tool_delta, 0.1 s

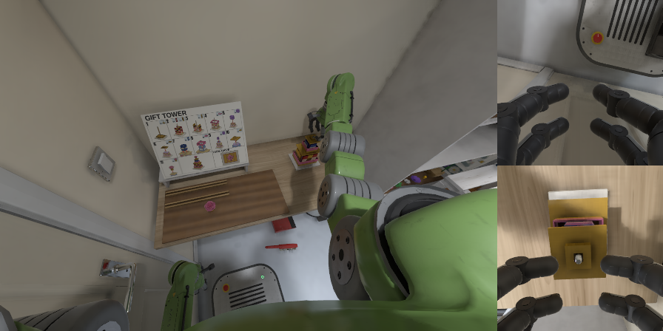R 340 574 615, -3 100 -1, -22 0 98, 33, tips 19 -25 131, 18 24 131, -18 24 131, -18 -24 130. L -225 931 38, 0 100 0, 43 0 -90, 21, tips 18 18 146, 18 -18 147, -18 -18 147, -18 18 147. Base. Head -14 53. Camera 1621, 0 80 60, 100 0 0

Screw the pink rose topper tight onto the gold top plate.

R501500484500500500501t500500500i500500500m500500500r500501500 L500500500500500500501t500500500i500500500m500500500r500500500 B500500500
